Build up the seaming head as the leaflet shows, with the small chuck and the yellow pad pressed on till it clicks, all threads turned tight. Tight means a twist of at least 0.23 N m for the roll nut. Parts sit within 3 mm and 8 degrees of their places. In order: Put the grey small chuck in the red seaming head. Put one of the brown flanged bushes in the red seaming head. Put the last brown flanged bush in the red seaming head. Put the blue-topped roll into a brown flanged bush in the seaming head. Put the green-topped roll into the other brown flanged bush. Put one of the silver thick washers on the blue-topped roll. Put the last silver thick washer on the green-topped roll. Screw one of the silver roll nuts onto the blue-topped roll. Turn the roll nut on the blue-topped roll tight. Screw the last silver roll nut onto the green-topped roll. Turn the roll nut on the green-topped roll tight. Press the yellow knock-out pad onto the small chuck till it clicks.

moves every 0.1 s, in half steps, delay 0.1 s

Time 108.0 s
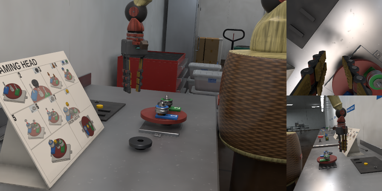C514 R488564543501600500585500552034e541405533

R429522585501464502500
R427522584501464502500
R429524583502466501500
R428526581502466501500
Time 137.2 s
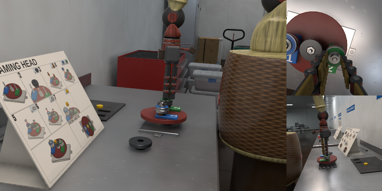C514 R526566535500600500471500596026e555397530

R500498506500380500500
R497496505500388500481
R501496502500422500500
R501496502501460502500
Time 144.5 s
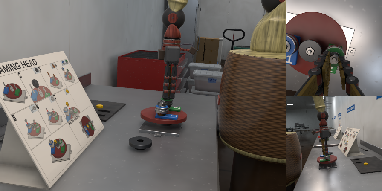C514 R526567535500600500515500599016e554397529

R499496496499620502500
R498496499499620502500
R498496499499620502500
R496496499499620502500
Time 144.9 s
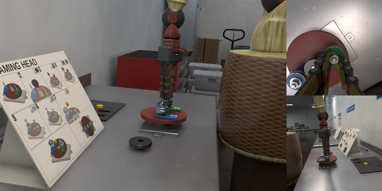C514 R525567534500600500584499555016e554397529

R496496501499620502500
R496496501499620502500
R497496503499622502500
R497496503501618502500
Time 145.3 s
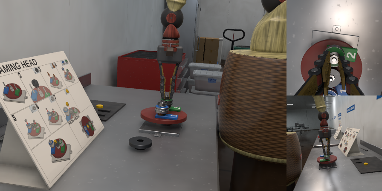C514 R524567534501600500597499475016e553397529

R499496502501596502500
R499496504501570502500
R501496504501552502500
R501496504501544502500
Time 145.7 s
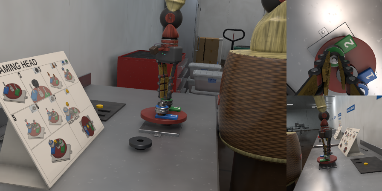C514 R524567534501600500565499424016e553397529

R501496504501536502500
R501496502501530502500
R501496502501526502500
R501496502501522502500
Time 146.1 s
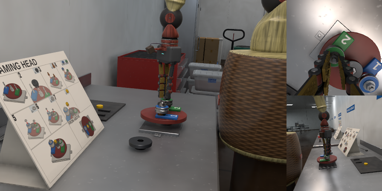C514 R524567535500600500546500411016e553397529

R501496502501516502500
hold
R501496502500504500500
hold
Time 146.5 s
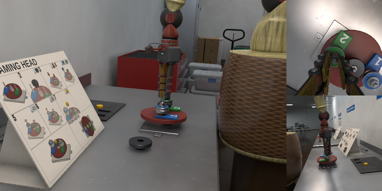C514 R524567535500600500539500408016e553398529

hold
R501496502500502500510
hold
hold
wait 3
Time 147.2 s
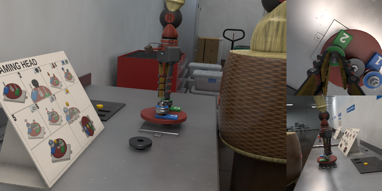C514 R523567535500600500538500408025e553397529

R506492500
R504480501
R499468504501498502500
R490462507500494500500
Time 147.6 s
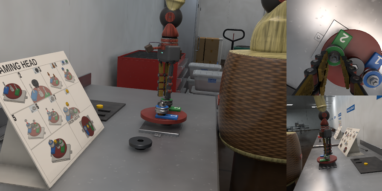C514 R523565535500600500538500408026e556395529

R470468517500490500518
R440480530500486500500
R416496541500482500500
R399508548500482500500
